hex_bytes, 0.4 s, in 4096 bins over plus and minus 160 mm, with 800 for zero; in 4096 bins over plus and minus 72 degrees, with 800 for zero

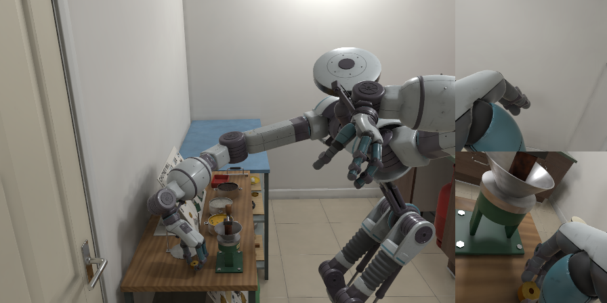R -151 850 1205, 1 100 1, 79 0 -61, 22, tips 21 37 153, 34 79 154, 9 79 154. L 237 343 824, -66 66 -35, -34 15 93, 119, tips 21 14 152, 30 -130 154, 6 -130 154. Base. Camera 1683, -1 33 94, 100 3 0

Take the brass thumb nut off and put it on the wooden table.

7FD800874800800800CE67EE6F184D81889682D80388282A800800800800800800000800800800800800800800800800800800800
